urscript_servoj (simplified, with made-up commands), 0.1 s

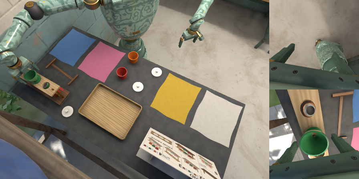R joints 65 96 -65 61 -116 103 -106, 285 -741 209, 0 0 -100, -63 77 0, 99. L joints 40 73 -54 127 98 -101 81, 343 332 85, 0 0 -100, 0 -100 0, 110. Torso joints 342. Base. Camera 935 -290 1035, -37 12 -92, 35 93 -2
right: servoj([1.1283, 1.6762, -1.1295, 1.0708, -2.0315, 1.8037, -1.8485])
right: rq_move(26)
left: servoj([0.6955, 1.2749, -0.9343, 2.2126, 1.7167, -1.7606, 1.4166])
left: rq_move(0)
set_torso([0.342])
set_base([0.000, 0.000, 0.0000])

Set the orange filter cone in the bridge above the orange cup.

right: servoj([1.1302, 1.6754, -1.0542, 1.0612, -2.1153, 1.8983, -1.8975])
